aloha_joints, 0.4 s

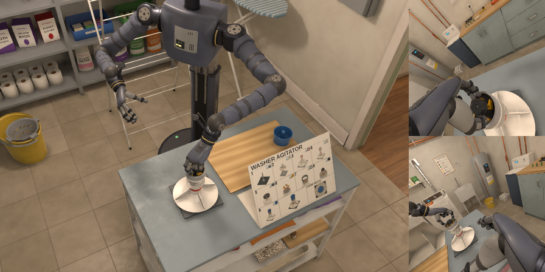R joints 32 43 -39 116 -113 41 -119, 503 -34 290, -12 88 -47, 99 13 0, 96, tips 15 -12 123, 21 106 124, 4 106 125, -13 107 122, -28 104 102. L joints 78 57 -87 87 75 -48 16, 630 301 211, -1 0 -100, -95 33 1, 42, tips 15 -18 124, 24 -75 125, 7 -75 125, -10 -39 64, -21 -39 59. Torso joints 784. Base. Camera 1505 732 1455, -62 -28 -73, -43 90 2
[1.369, 0.991, -1.515, 1.527, 1.303, -0.830, 0.279, 0.44, 0.015, -0.018, 0.124, 0.024, -0.075, 0.125, 0.007, -0.075, 0.125, -0.010, -0.039, 0.064, -0.021, -0.039, 0.059, 0.558, 0.744, -0.681, 2.031, -1.980, 0.724, -2.079, 1.00, 0.015, -0.012, 0.123, 0.021, 0.106, 0.124, 0.004, 0.106, 0.125, -0.013, 0.107, 0.122, -0.028, 0.104, 0.102, 0.784, 0.000, 0.000, 0.000]

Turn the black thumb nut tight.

[1.360, 0.890, -1.508, 1.623, 0.831, -1.231, 1.253, 0.44, 0.015, -0.018, 0.124, 0.024, -0.075, 0.125, 0.007, -0.074, 0.125, -0.010, -0.040, 0.065, -0.021, -0.039, 0.059, 0.558, 0.744, -0.681, 2.030, -1.979, 0.724, -2.079, 1.00, 0.015, -0.012, 0.123, 0.021, 0.106, 0.124, 0.004, 0.106, 0.125, -0.013, 0.107, 0.122, -0.028, 0.104, 0.102, 0.784, 0.000, 0.000, 0.000]
